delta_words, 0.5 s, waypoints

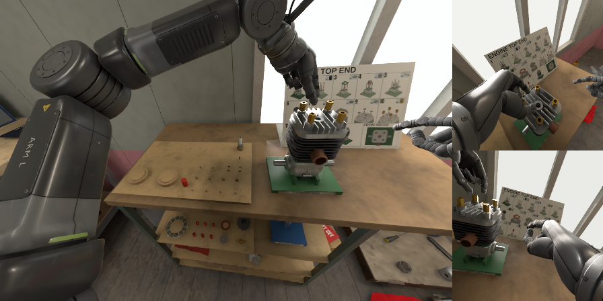R 359 231 231, -32 82 47, 30 -38 87, 0, tips 33 78 94, 29 110 121, 5 40 64, -10 38 59, -22 37 55. L 198 143 356, 43 87 -25, -51 0 -86, 15, tips 16 -26 124, 15 -68 125, 6 -44 74, -10 -40 66, -21 -39 59. Base. Head 25 30. Camera 410, -5 64 77, 100 8 0

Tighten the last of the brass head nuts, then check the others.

R right 1 tipaway 0t500501500i500500500m500500500r500499500l500500500 L right 40 up 5 near 49 ccw 28 close 1t500500500i500501500m500500500r500500500l500500500 B500500500
